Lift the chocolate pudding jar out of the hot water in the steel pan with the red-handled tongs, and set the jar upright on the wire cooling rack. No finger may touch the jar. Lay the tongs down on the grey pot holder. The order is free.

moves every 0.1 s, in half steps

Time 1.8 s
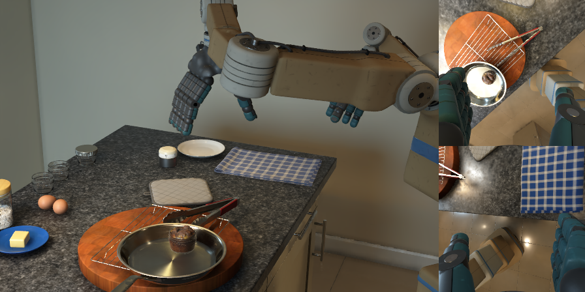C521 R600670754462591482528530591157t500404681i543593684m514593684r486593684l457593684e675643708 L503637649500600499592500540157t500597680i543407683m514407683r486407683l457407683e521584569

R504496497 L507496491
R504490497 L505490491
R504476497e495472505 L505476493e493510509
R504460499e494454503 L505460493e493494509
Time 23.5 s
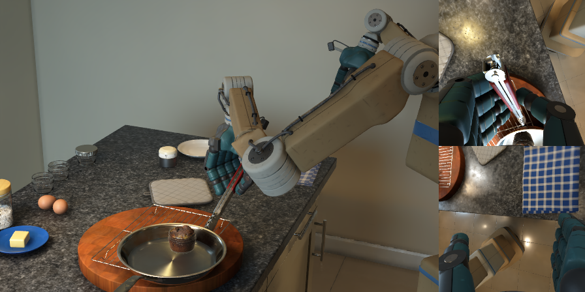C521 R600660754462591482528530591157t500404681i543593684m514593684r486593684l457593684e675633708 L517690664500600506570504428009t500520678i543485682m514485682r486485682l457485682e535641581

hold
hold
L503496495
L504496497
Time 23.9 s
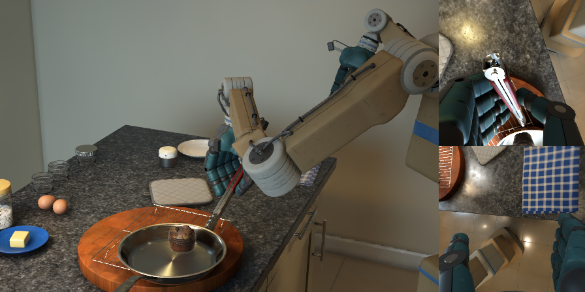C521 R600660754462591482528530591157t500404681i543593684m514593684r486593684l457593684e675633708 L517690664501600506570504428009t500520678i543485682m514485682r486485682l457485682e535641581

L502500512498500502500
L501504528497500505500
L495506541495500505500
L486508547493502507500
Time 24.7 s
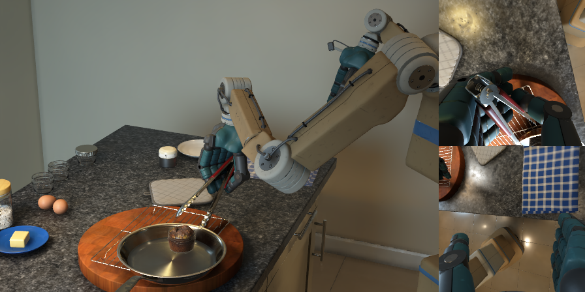C521 R600660754462591482528530591157t500404681i543593684m514593684r486593684l457593684e675633708 L510696678492599494568501427000t500510675i543492680m514492680r486492680l457492680e544651606

L480518512486504514500t500488495i500504500m500504500r500504500l500504500
L483518507486504514500
L488518504484502515500t500489495i500505499m500505499r500505499l500505499
L492520499484502513500t500488495i500506499m500506499r500506499
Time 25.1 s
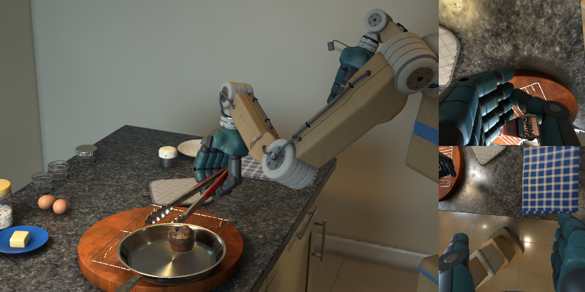C521 R600660754462591482528530591157t500404681i543593684m514593684r486593684l457593684e675634708 L506701680483597483566499425000t500508675i543493681m514493681r486493681l457493681e549653615

L496514499488502510500m500506498r500506498l500506498
Li500506498
Lt500490495i500505498m500505498r500505498l500505498
L504496497t500494498i500503500m500503500r500503500l500503500
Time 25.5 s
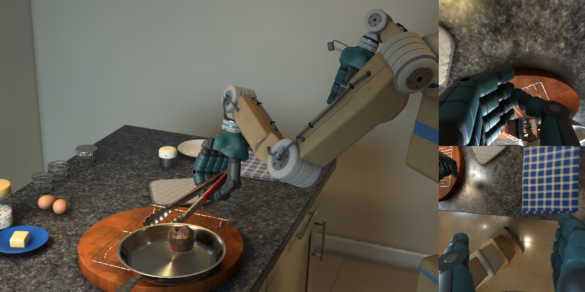C521 R600660754462591482528530591157t500404681i543593684m514593684r486593684l457593684e675634708 L505704680478595477566497425000t500508676i543494681m514493681r486493681l457494681e552654619

L506502499502500500500t500499500i500501500m500501500r500501500l500501500
L508510501502500498500i500501500m500501500r500501500l500501500
L509514503503500495500t500497500m500502500
L509516505505500495500
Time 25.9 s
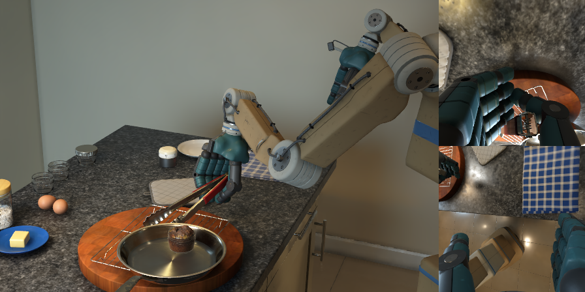C521 R600660754462591482528530591157t500404681i543593684m514593684r486593684l457593684e675633708 L506706680480596479565497424000t500510677i543493682m514493682r486493682l457493682e552655618

L511518504505500495500i500502500r500502500
L513520504505500495500t500496499l500502500
L511518504505500495500i500503499m500503499r500503499l500503499
L511518502505500495500t500496498
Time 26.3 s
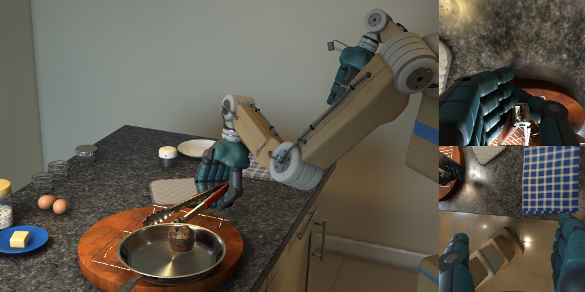C521 R600660754462591482528530591157t500404681i543593684m514593684r486593684l457593684e675633708 L508711682484597482565497424000t500509678i543493683m514493683r486493683l457493683e553656618

L509516503505500495500
L509514503i500503499m500503499r500503499l500503499
L507506503504500497500
hold
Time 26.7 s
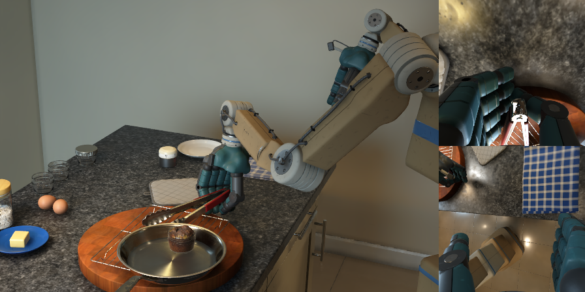C521 R600660754462591482528530591157t500404681i543593684m514593684r486593684l457593684e675633708 L509715683487598485565497424000t500509677i543493682m514493682r486493682l457493682e554656617

hold
Lm500503499
Lt500501500i500498500m500498500r500498500l500498500
Lt500516502i500484501m500486501r500486501l500484501
Lt500525503i500472501m500469501r500469501l500472501
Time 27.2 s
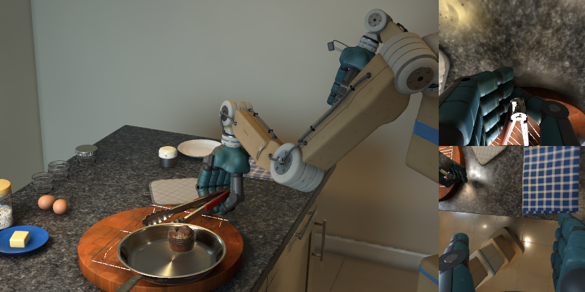C521 R600660754462591482528530591157t500404681i543593684m514593684r486593684l457593684e675633708 L509715683487598485565497424000t500511678i543490683m514490683r486490683l457490683e553656617

Lt500531503i500476501m500474501r500474501l500476501
Lt500523502i500483500l500483500
Lt500517501i500489500m500489500r500489500l500486500
Lt500510500l500492500
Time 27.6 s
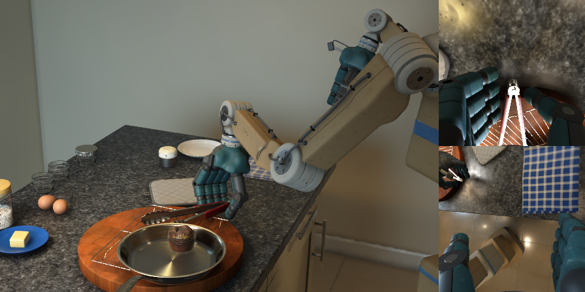C521 R600660754462591482528530591157t500404681i543593684m514593684r486593684l457593684e675633708 L509715683487598485565497424047t500538681i543465684m514465684r486465684l457465684e553656617

hold
Ll500498500
hold
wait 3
L502484498502502500500t500501500i500498500m500498500r500498500l500498500
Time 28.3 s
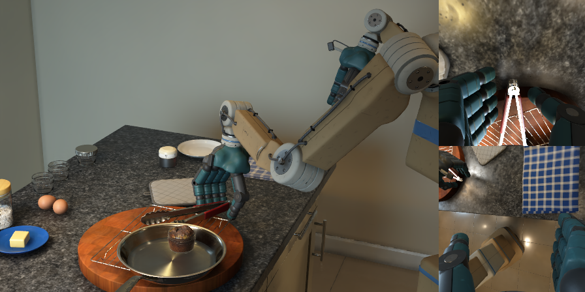C521 R600660754462591482528530591157t500404681i543593684m514593684r486593684l457593684e675633708 L509715683487598485565497424058t500544681i543460684m514460684r486460684l457460684e553656617

L497470494506506499500
L488464488510508498500
L483470481510508496500
L475480474508508497500
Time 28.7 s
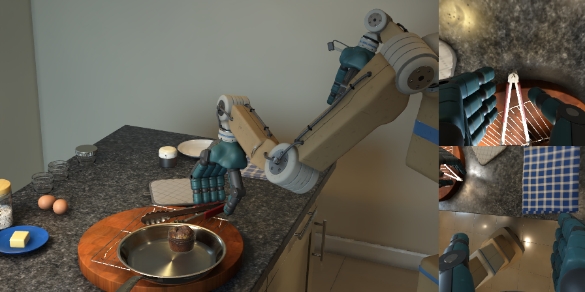C521 R600660754462591482528530591157t500404681i543593684m514593684r486593684l457593684e675633708 L506709681488599491561501421060t500544681i543459684m514459684r486459684l457459684e549654611

L471492470506506499500
L468498467506504499500
L470498468504504499500
L477500473502502500500
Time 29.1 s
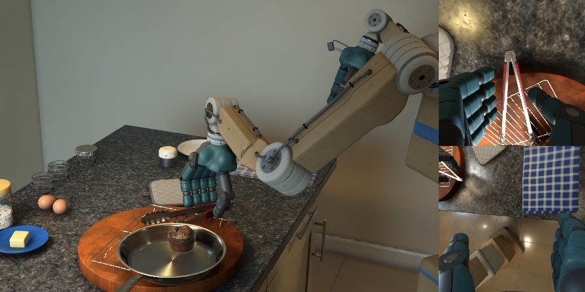C521 R600660754462591482528530591157t500404681i543593684m514593684r486593684l457593684e675633708 L500709675488599496558503419060t500544681i543459684m514459684r486459684l457459684e544651603

L483504483502500500500
L490504488
L494506491t500501500
L497506492
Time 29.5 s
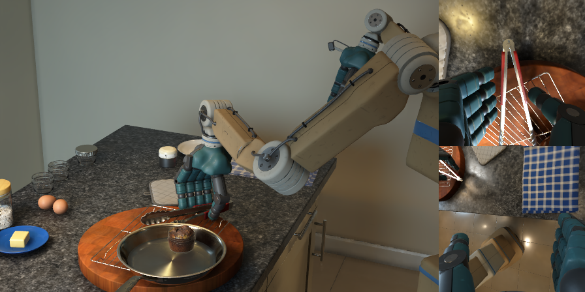C521 R600660754462591482528530591157t500404681i543593684m514593684r486593684l457593684e675633708 L496710672489599497558503419060t500544680i543459684m514459684r486459684l457459684e542650601

L497506492t500501500
hold
Lt500501500
R504496497 L501504494500502502500
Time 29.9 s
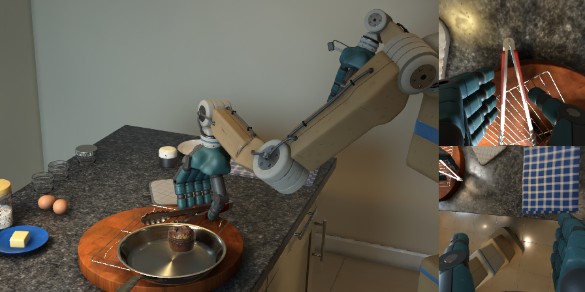C521 R600660754462591482528530591157t500404681i543593684m514593684r486593684l457593684e675633708 L496710672490599496558503419061t500545680i543459684m514459684r486459684l457459684e542649601

L502500498498502500500
L504494499496502499500
L506492501
hold
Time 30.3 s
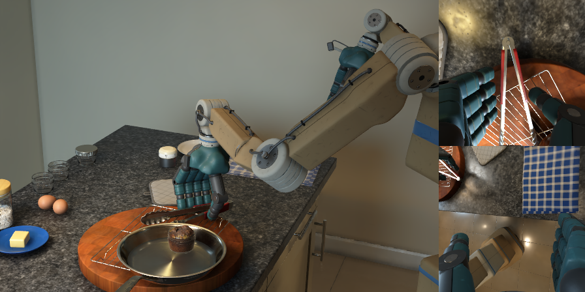C521 R600660754462591482528530591157t500404681i543593684m514593684r486593684l457593684e675633708 L496710672491599494557500418061t500545680i543459684m514459684r486459684l457459684e542649603

hold
hold
hold
hold
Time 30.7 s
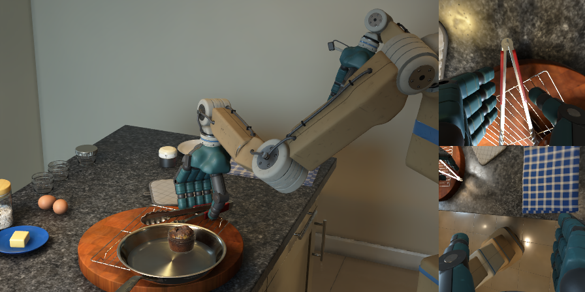C521 R600660754462591482528530591157t500404681i543593684m514593684r486593684l457593684e675634708 L496709672491599494557500418061t500545680i543459684m514459684r486459684l457459684e542649602

hold
L502498500
hold
hold
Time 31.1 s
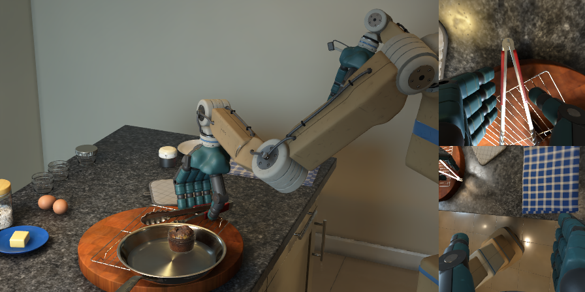C521 R600660754462591482528530591157t500404681i543593684m514593684r486593684l457593684e675633708 L496710672491599494557500418061t500545680i543459684m514459684r486459684l457459684e542649603

hold
Lt500495500i500505500m500505500r500505500l500505500
Lt500489500
Li500505500m500505500r500505500l500505500
Lt500495500i500506500m500506500r500506500l500506500
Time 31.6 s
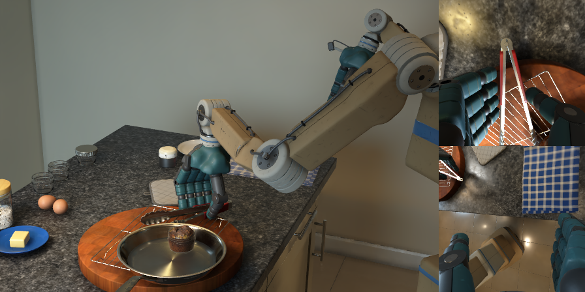C521 R600660754462591482528530591157t500404681i543593684m514593684r486593684l457593684e675633708 L496710672491599494557500418051t500539680i543463684m514463684r486463684l457463684e542649603

Lt500495500i500506500m500506500r500506500l500506500
Lt500497499i500502499m500502499r500502499l500502499
Lt500488497i500504499m500504499r500504499l500503499
Lt500480494i500506498m500506498r500506498l500506498
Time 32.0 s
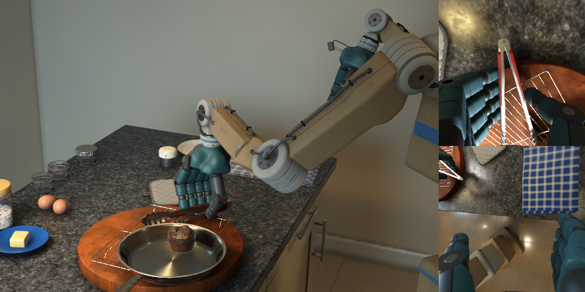C521 R600660754462591482528530591157t500404681i543593684m514593684r486593684l457593684e675633708 L496710672491599494557500418042t500534680i543467683m514467683r486467683l457467683e542649603

Li500507498m500507498r500507498
Lt500485496i500508498m500508498r500509498l500508498
Lt500494499i500505499m500505499r500505499l500505499
Lt500500501i500503500m500503500r500503500l500503500
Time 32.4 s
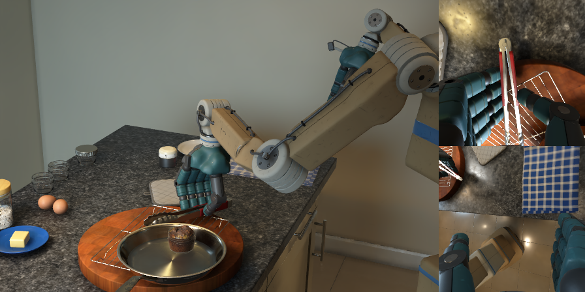C521 R600660754462591482528530591157t500404681i543593684m514593684r486593684l457593684e675633708 L496710672491599494557500418025t500523677i543473682m514473682r486473682l457473682e542649603

Lt500503502i500501501m500501501r500501501l500501501
Lt500504502
L504494497t500503502m500500501r500500501l500500501
L504492497t500503501i500501500
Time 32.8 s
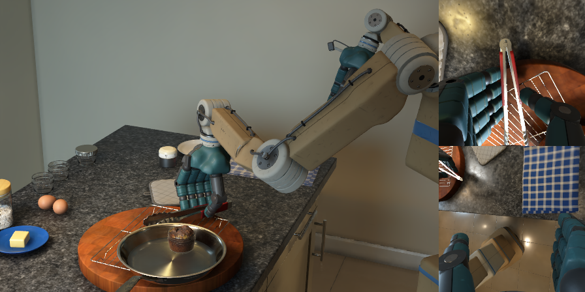C521 R600660754462591482528530591157t500404681i543593684m514593684r486593684l457593684e675633708 L496710672491599494557500418031t500528680i543471683m514471683r486471683l457471683e542649603

hold
Li500501500l500500499
Li500501500
Li500500499m500500499l500499500
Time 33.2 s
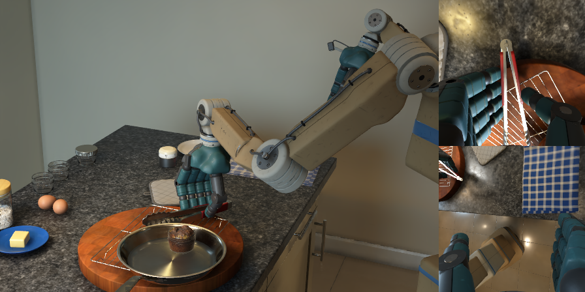C521 R600660754462591482528530591157t500404681i543593684m514593684r486593684l457593684e675633708 L496710672491599494557500418034t500531680i543471684m514471684r486471684l457471684e542649602

L504496497500498500500t500500501r500500499
L502496502500496500500
L501496508500494500500i500501500m500501500r500501500
L502496512500494500500i500501500m500501500r500501500
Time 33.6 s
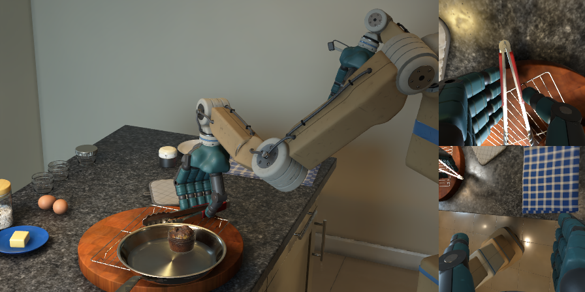C521 R600660754462591482528530591157t500404681i543593684m514593684r486593684l457593684e675633708 L496709673491599494560500420037t500532681i543470683m514470683r486470683l457470683e542649604

L502496514500492500500t500498499
L500496514500492500500
L500496514500492502500
L500496512500492502500
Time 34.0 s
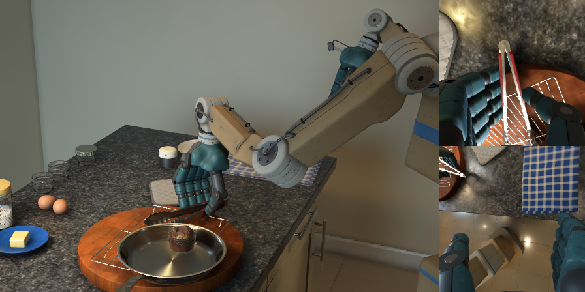C521 R600660754462591482528530591157t500404681i543593684m514593684r486593684l457593684e675633708 L495710677492599493564500423037t500533681i543470683m514470683r486470683l457470683e542649608

L500494514500494500500
L500494514500494500500
L502496512500492500500
L502496512500492502500
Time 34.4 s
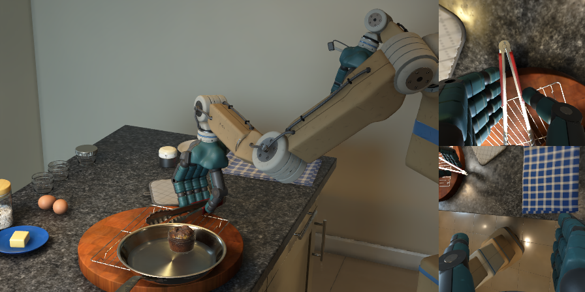C521 R600660754462591482528530591157t500404681i543593684m514593684r486593684l457593684e675634708 L495710680492599492568499427037t500533681i543470683m514470683r486470683l457470683e542648612

L500496512500492502500
L500494512502494500500
L502494510502494500500
hold
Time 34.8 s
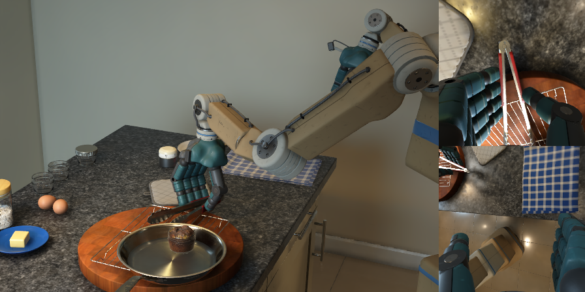C521 R600660754462591482528530591157t500404681i543593684m514593684r486593684l457593684e675634708 L494710682493599492572500430037t500533681i543470683m514470683r486470683l457470683e543647615

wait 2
Lt500499500i500501500m500501500r500501500
Lt500501500i500501500m500501500r500501500
Li500499500m500499500r500499500l500499500
Lt500502500i500498500m500498500r500498500l500498500
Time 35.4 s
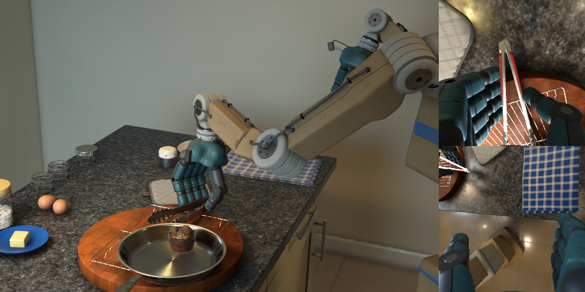C521 R600660754462591482528530591157t500404681i543593684m514593684r486593684l457593684e675634708 L494710682492599492572500430038t500534681i543470684m514470684r486470684l457470684e543647616

Lt500502500i500497500m500497500r500497500l500497500
Lt500503500i500497500m500497500r500497500l500497500
Lt500510500i500492500m500492500r500491500l500491500
Lt500513500i500492500m500492500r500491500l500489500
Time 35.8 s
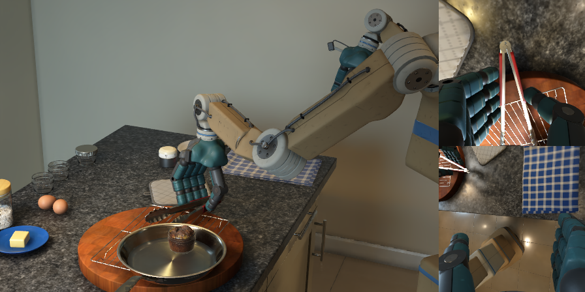C521 R600660754462591482528530591157t500404681i543593684m514593684r486593684l457593684e675634708 L494710682492599492572500430046t500537681i543465684m514465684r486465684l457465684e543647616

Lt500512499r500494500l500489499
Lt500505500l500496500
Ll500499500
Lt500499500
hold
Lt500499500
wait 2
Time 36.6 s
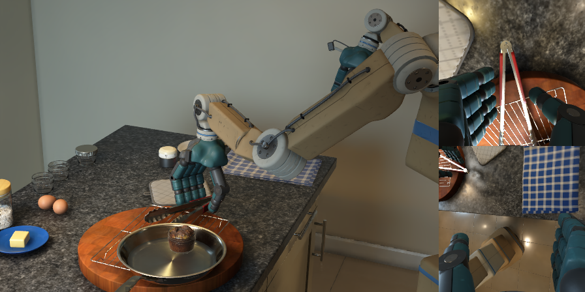C521 R600660754462591482528530591157t500404681i543593684m514593684r486593684l457593684e675634708 L494710682492599492572500430062t500545681i543458684m514458684r486458684l457458684e543647615

L502500498500500502500t500498500i500501500m500501500r500501500l500501500
L500504498499498506500t500494499i500503500m500503500r500503500l500503500
L499506496499498506500t500498500i500501500m500501500r500501500l500501500
L499504496501498506500t500493498i500504499m500504499r500504499l500504499
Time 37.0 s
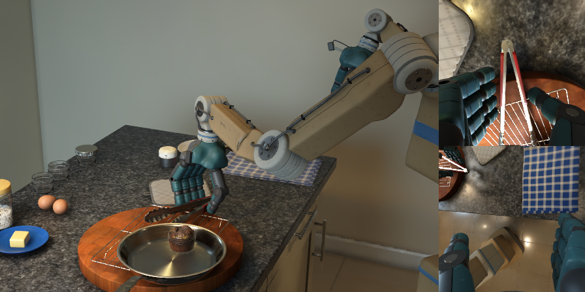C521 R600660754462591482528530591157t500404681i543593684m514593684r486593684l457593684e675634708 L494711682490599492572502431057t500543680i543460684m514460684r486460684l457460684e544648616

L501502496501498504500t500501500i500501500m500501500r500501500l500501500
L502500498t500501500
Li500499500m500499500r500499500l500499500
hold
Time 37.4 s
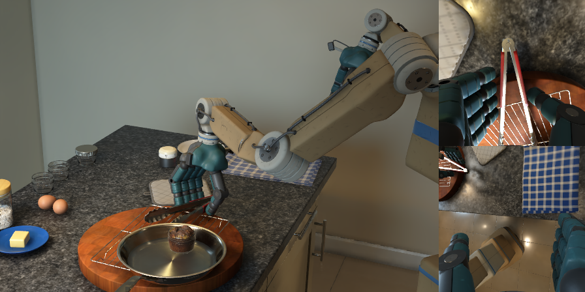C521 R600660754462591482528530591157t500404681i543593684m514593684r486593684l457593684e675634708 L493712682488599492573503432056t500542680i543461684m514461684r486461684l457461684e544649615

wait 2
Lt500497500i500503500m500503500r500503500l500503500
Lt500495500i500505500m500505500r500505500l500505500
hold
Lt500495500i500505500m500505500r500505500l500505500
